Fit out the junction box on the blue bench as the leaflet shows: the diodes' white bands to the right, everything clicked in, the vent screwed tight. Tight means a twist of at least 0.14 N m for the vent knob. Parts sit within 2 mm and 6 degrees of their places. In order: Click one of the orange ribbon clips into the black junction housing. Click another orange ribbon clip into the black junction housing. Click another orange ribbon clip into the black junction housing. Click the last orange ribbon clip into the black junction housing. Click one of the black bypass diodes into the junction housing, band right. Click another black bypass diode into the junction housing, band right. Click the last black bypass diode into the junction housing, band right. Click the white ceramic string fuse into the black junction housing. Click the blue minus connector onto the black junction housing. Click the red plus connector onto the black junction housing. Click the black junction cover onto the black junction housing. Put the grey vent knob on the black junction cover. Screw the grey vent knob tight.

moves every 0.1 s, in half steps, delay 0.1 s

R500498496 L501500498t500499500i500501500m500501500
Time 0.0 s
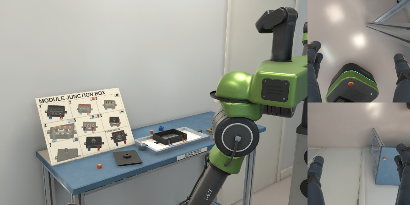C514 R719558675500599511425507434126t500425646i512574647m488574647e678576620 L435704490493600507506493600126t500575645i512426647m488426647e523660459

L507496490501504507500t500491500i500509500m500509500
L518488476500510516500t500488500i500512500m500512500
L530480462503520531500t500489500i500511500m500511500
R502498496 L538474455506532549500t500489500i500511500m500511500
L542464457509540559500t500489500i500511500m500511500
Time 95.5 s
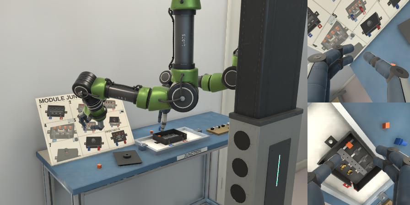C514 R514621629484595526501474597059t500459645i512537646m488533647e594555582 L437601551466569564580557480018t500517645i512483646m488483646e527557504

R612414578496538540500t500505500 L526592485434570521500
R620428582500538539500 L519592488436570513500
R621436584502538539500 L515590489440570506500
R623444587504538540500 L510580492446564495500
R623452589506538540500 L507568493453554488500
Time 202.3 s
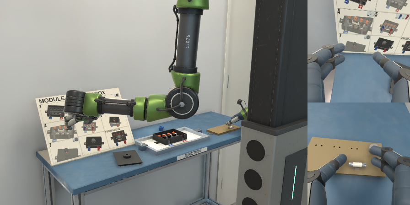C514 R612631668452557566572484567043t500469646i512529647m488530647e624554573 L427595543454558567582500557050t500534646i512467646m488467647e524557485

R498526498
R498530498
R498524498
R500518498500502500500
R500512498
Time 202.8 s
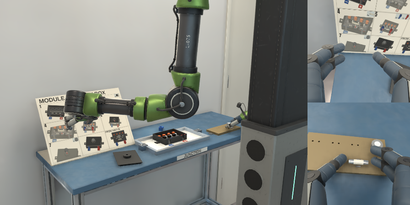C514 R611636668451557566572484567043t500469646i512529647m488530647e625553576 L427595543454558567582500557050t500534646i512467646m488467647e524557485

R500506498
R500504498
hold
hold
hold
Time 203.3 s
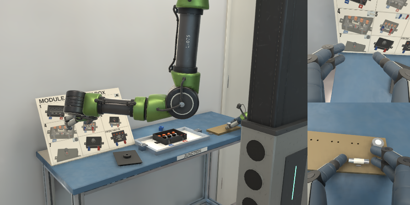C514 R611637668452557566573484567042t500470646i512529647m488530647e626552578 L427595542454558567582500557050t500534646i512467646m488467647e524557485

Rt500505500i500494500m500495500
hold
Rt500505500i500494500m500495500
Rt500505500i500495500m500495500
Rt500501500i500499500m500499500
Rt500503499i500498499m500497499
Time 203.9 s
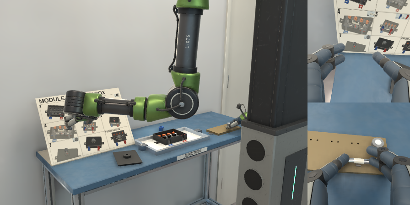C514 R612637668452557566573484567032t500474646i512521647m488525647e626553578 L427595543454558567582500557050t500534646i512467646m488467647e524557485

Rt500506498i500496499m500495499
Rt500509497i500495498m500493498
R500500498t500508498
R501496496i500496499m500492498
R502492498
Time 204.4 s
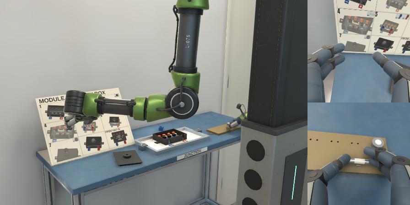C514 R611637668452557566573483567028t500477645i512517645m488526646e626553577 L427595542454558567582500557050t500534646i512467646m488467647e524557485

R502488498t500505499i500499500
R500486498t500502500i500503501m500493499
R501482496t500501500m500494499
R500484498
R500488498t500503499m500495499
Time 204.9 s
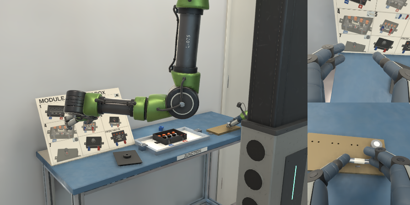C514 R612635668452558566573484567029t500475645i512517646m488526647e625553575 L427595543454558567582500557050t500534646i512467646m488467647e524557485

hold
hold
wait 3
R499498496
hold
hold
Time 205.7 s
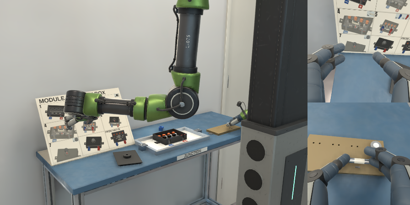C514 R612634668452557566573484567029t500475645i512518646m488526647e625554575 L427595543454558567582500557050t500534646i512467646m488467647e524557485

hold
hold
R486488491
R463478480496500497500
R430468461493500494500
R401464445491500492500
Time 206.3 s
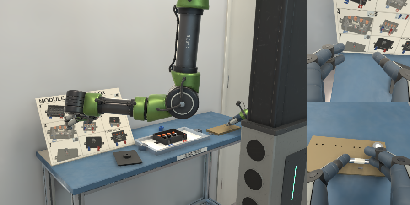C514 R609633667452558566573484567029t500475645i512518646m488526647e623554571 L427595543454558567582500557050t500534646i512467646m488467647e524557485

R379466434489500492500
R368470428489500492500m500494499
R364476427489498492500t500505499i500499500
R362482425489498492500m500493498
R362486427489498492500t500506499i500498500m500492498
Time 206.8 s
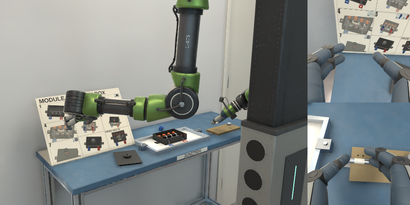C514 R584626654457567561572484568029t500476645i512518646m488526647e615557551 L427595542454558567582500557050t500534646i512467646m488467647e524557485

R362490427489500492500t500507498i500498499m500491497
R364494427489500492500i500498499
R364500427489498492500t500508498i500498499m500490497
R366504428487498491500
R367508430487498493500
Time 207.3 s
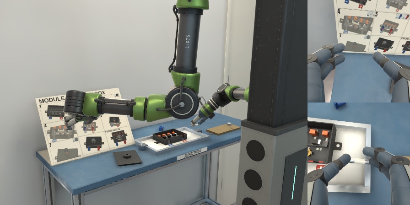C514 R555625638463575555571484569027t500477645i512515645m488526646e618557542 L427595542454558567582500557050t500534646i512467646m488467647e524557485

R380512437489498494500
R397516446491498494500
R423518458493498494500
R445516470495500497500
R469510481
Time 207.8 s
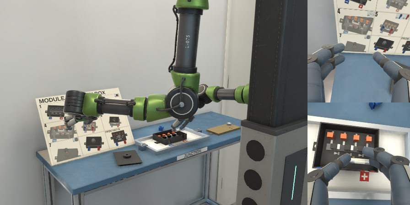C514 R530628625467581549569485571026t500477645i512515645m488526646e617557548 L427595543454558567582500557050t500534646i512467646m488467647e524557485

Rt500504499i500501500m500491498
Rt500501500i500503501m500493499
hold
Rt500503500
Rt500504499
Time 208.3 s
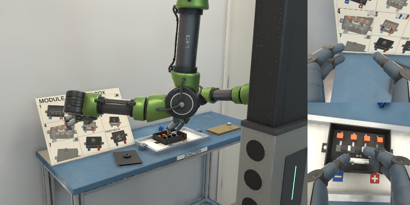C514 R526629623468582548569486571028t500475646i512517645m488525647e615557550 L427595542454558567582500557050t500534646i512467646m488467647e524557485

hold
R502504500
R502514500498498500500
R502524500
R504528501
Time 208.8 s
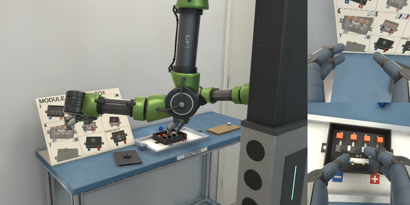C514 R526630623468582548569486571029t500476646i512517646m488525647e615557550 L427595542454558567582500557050t500534646i512467646m488467647e524557485

R504526501
R504522501
R502516498
R502510498
R500506498
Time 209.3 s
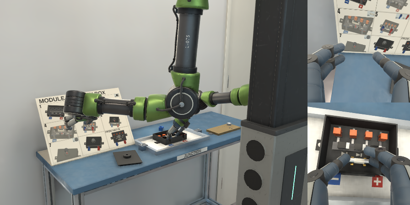C514 R526636623468582547569486571029t500476646i512517646m488525647e613557552 L427595542454558567582500557050t500534646i512467646m488467647e524557485

hold
R500502500
hold
hold
Rm500493498
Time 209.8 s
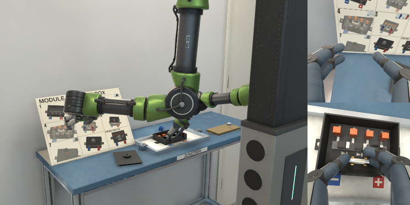C514 R526636623468582547569486571028t500476645i512517646m488525647e613557552 L427595542454558567582500557050t500534646i512467646m488467647e524557485

Rt500505499i500499500m500492498
Rt500506499i500498500m500491498
Rt500503499i500499500m500496499
R502500498t500499500i500501500m500500501
Rt500498500i500502500m500502500
Rt500497500i500504500m500503500
Rt500496500i500505500m500504499
Rt500494500i500511501m500506500
Ri500510501m500502500
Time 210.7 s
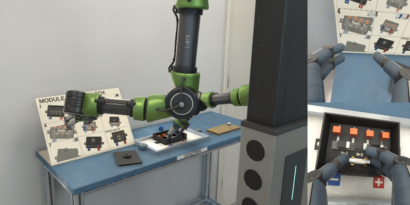C514 R526637623468582547569486571036t500472645i512521646m488530647e613557552 L427595542454558567582500557050t500534646i512467646m488467647e524557485

hold
Ri500506501
Ri500507501
R502494502i500507501
R502484502498500502500i500508501
R500476498493498503500i500507501
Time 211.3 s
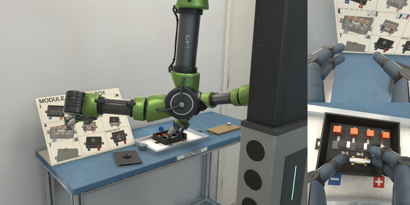C514 R526636623468582547569486572045t500468645i512529646m488531647e613557552 L427595542454558567582500557050t500534646i512467646m488467647e524557485

R495470493485496505500i500501500
R489474485478496508500i500498500
R480482480474496507500
R478494477476496507500i500498500
R478502477478496506500
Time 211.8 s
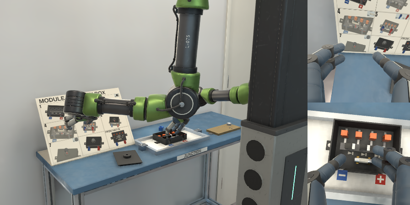C514 R524631621464585537567497574047t500468645i512533647m488531647e612557553 L427595542454558567582500557050t500534646i512467646m488467647e524557485

R485506485483498505500
R492508490
R499512496
R502514498
R502518498
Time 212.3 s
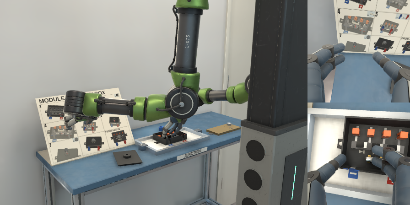C514 R521633618461588527566507575046t500468645i512532647m488531646e610557556 L427595542454558567582500557050t500534646i512467646m488467647e524557485

R500520500
R500522500m500502501
R500522502t500497501
R498522502t500496501m500505503
Rt500495501
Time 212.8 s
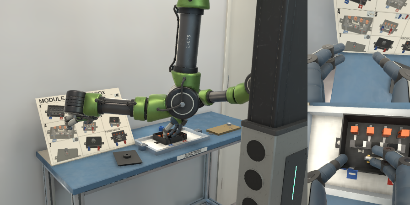C514 R521634618461588527566506574041t500471645i512532647m488527644e609557556 L427595542454558567582500557050t500534646i512467646m488467647e524557485

R496518499500498502500m500509505
Rt500494501m500511505
Rm500512505
Rt500493501m500514505
R498510502t500494501i500498499m500512505
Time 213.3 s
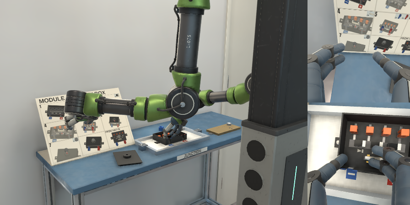C514 R522635618461588528566506574041t500471645i512532647m488525644e609557556 L428595542454557567582500557050t500534646i512467646m488467647e524557485

R501494504502500500500m500513505
R510484510510500500500m500515505
R524486521525504499500t500494501i500499500m500516505
R534498525533506499500t500498500m500514503
R533514519535506497500t500503500m500498499
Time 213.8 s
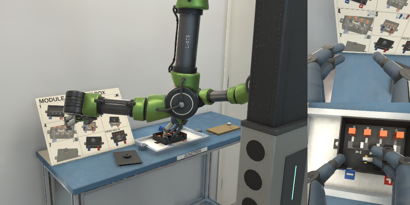C514 R522633620462587532567502574050t500466646i512530646m488536649e611557554 L427595542454558567582500557050t500534646i512467646m488467647e524557485

R521522508529504498500m500492497
R510520502t500503499m500491497
R504514501506502499500m500494498
hold
hold
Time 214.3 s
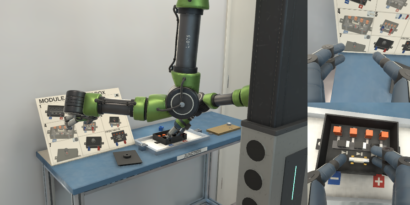C514 R527636623464580548569488571044t500469645i512529646m488531647e614557551 L427595542454558567582500557050t500534646i512467646m488467647e524557485

hold
hold
Rt500503500i500497500m500497500
Rt500510500i500496500m500490500
Rm500495500
Rt500504500i500496500m500495500
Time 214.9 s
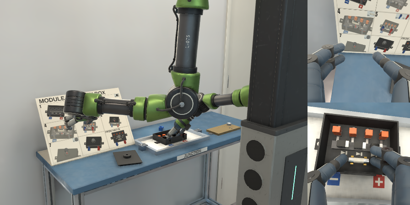C514 R527637623465580548570488571038t500472645i512528646m488526646e614557551 L427595542454558567582500557050t500534646i512467646m488467647e524557485

Rt500498500i500496500m500501500
Ri500496501
Rt500499500i500496501
Rt500503500i500500499m500497500
Rt500506499i500499499m500495499
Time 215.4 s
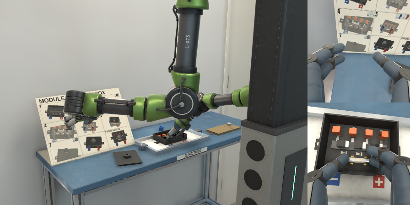C514 R527637623465580548569488571033t500474645i512522647m488526647e614557551 L427595542454558567582500557050t500534646i512467646m488467647e524557485

Rt500504499i500500499m500496499
Rt500504499i500499500m500495499
R502498498
R502496498
hold
R502494500
hold
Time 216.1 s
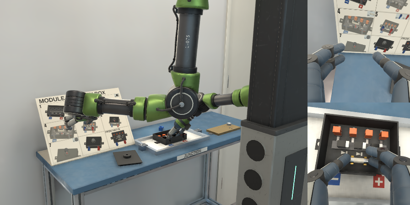C514 R527636623465580548569488571029t500477645i512521646m488524647e614557550 L427595542454558567582500557050t500534646i512467646m488467647e524557485

Ri500499500m500495499
Rt500503500
R500500498
Ri500499500
Ri500499500m500496499
Rt500498500i500502500m500499499
R502502498t500492501i500507501m500504500
Rt500488501i500511501m500508500
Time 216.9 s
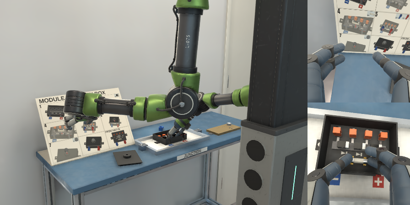C514 R527636623465580548569488571024t500480645i512520646m488523647e614557550 L427595542454558567582500557050t500534646i512467646m488467647e524557485

R502498498t500489500m500508500
R502480500500498500500t500493500i500506500
R502460500500492498500t500497500
R500458502499470496500
R495468505496446491500
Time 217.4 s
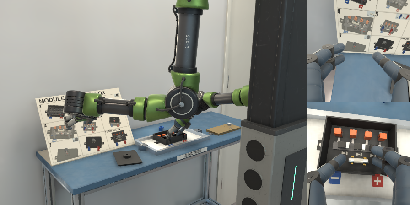C514 R527634623464580548568488572047t500467645i512531647m488532646e615557550 L427595542454558567582500557050t500534646i512467646m488467647e524557485

R490482510495424487500
R487488512495412485500
R485490513497406483500
R483492513500404482500
R483492513502402482500
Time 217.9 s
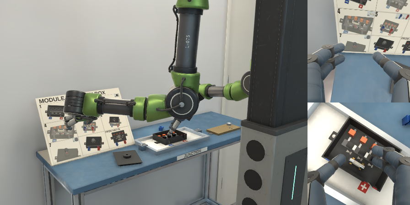C514 R524629624453585524522485596047t500467645i512531647m488532646e606556562 L427595543454558567582500557050t500534646i512467646m488467647e524557485

R482492511504402480500
R482492511508402483500
R480494508509404484500
R480494510511404486500
R480494508513404486500
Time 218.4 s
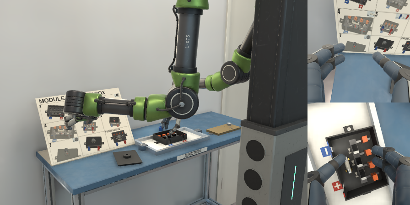C514 R520629626457590494451482585047t500467645i512532647m488532646e588548582 L427595542454558567582500557050t500534646i512467646m488467647e524557485

R480494508515404489500
R480496506516404491500
R480496506518404493500
R480496506519404498500
R482498507520406500500
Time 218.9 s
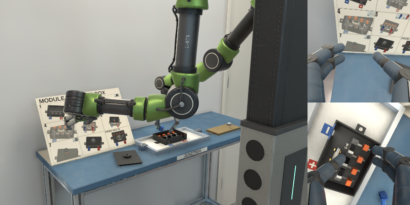C514 R516628628475594479406481529047t500467645i512532647m488532646e571536591 L427595542454558567582500557050t500534646i512467646m488467647e524557485

R482498507520406504500
R482500507519406506500
R482500507517404508500
R482500507516406509500
R485502505514408511500
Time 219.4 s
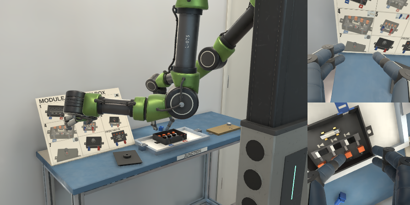C514 R512628629488597479411479458047t500467645i512532647m488532646e566535586 L427595542454558567582500557050t500534646i512467646m488467647e524557485

R487502505512416513500
R489504504510426512500
R493502505506442509500
R495504503504458509500
R498502502503476505500
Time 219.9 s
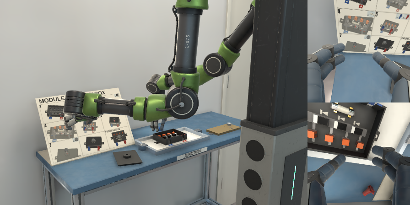C514 R508629631492598480453479414047t500467645i512532647m488532646e571541580 L427595542454558567582500557050t500534646i512467646m488467647e524557485

R500500500501488504500
hold
hold
hold
hold
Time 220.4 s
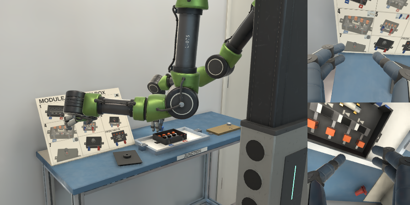C514 R508629631492598480464479409047t500467645i512532647m488532646e573542579 L427595542454558567582500557050t500534646i512467646m488467647e524557485

hold
R504500499
hold
hold
R504498501
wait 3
B502498500
B509490500
